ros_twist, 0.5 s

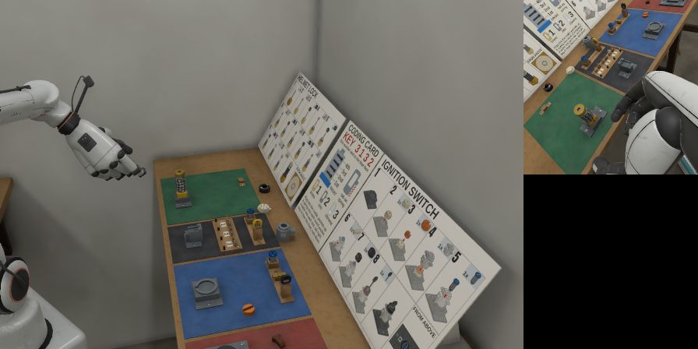R 522 90 145, 74 10 -67, -20 -91 -36, 41, tips 21 24 171, 21 109 171, 8 62 105, -14 57 94, -30 55 85. Base. Camera -207 -997 800, 66 57 -49, 64 -76 -1

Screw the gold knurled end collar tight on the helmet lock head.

twist: {linear: {x: -0.009, y: 0.007, z: 0.001}, angular: {x: 0.01, y: -0.09, z: 0.00}}
gripper: {position: 0.041}
thumb: {thumb_x: 0.000, thumb_y: 0.000, thumb_z: 0.000}
index: {index_x: 0.000, index_y: 0.000, index_z: 0.000}
middle: {middle_x: 0.000, middle_y: 0.000, middle_z: 0.000}
ring: {ring_x: 0.000, ring_y: 0.000, ring_z: 0.000}
little: {little_x: 0.000, little_y: 0.000, little_z: 0.000}
cmd_vel: {linear: {x: 0.000, y: 0.000}, angular: {z: 0.000}}
